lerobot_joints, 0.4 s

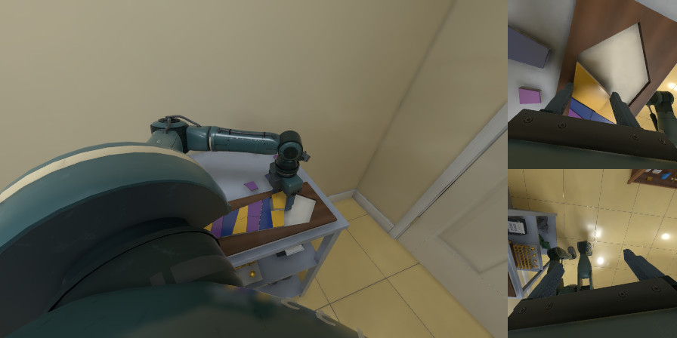R joints -12 125 34 125 -51 85 -133, 320 -266 296, 0 0 -100, 0 -100 0, 110. L joints 56 67 -67 113 75 -87 30, 399 318 42, 0 0 -100, -22 -98 0, 69. Torso joints 324. Base. Head 52 40. Camera 82 67 501, 48 60 -64, 78 -62 0
{"right_j1.pos": -12.1, "right_j2.pos": 124.9, "right_j3.pos": 34.5, "right_j4.pos": 124.7, "right_j5.pos": -51.5, "right_j6.pos": 84.9, "right_j7.pos": -132.6, "right_grip.pos": 100, "left_j1.pos": 56.2, "left_j2.pos": 67.5, "left_j3.pos": -66.9, "left_j4.pos": 112.9, "left_j5.pos": 75.1, "left_j6.pos": -87.1, "left_j7.pos": 30.4, "left_grip.pos": 62, "t1.pos": 323.9, "forward.pos": 0.0, "left.pos": 0.0, "turn_left.pos": 0.0, "pan.pos": 51.6, "tilt.pos": 40.0}

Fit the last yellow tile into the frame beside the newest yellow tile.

{"right_j1.pos": -12.1, "right_j2.pos": 124.9, "right_j3.pos": 34.4, "right_j4.pos": 124.8, "right_j5.pos": -51.5, "right_j6.pos": 84.9, "right_j7.pos": -132.6, "right_grip.pos": 100, "left_j1.pos": 55.4, "left_j2.pos": 68.2, "left_j3.pos": -67.1, "left_j4.pos": 113.4, "left_j5.pos": 74.6, "left_j6.pos": -86.2, "left_j7.pos": 30.4, "left_grip.pos": 52, "t1.pos": 323.9, "forward.pos": -0.1, "left.pos": -0.2, "turn_left.pos": 0.0, "pan.pos": 51.6, "tilt.pos": 40.0}
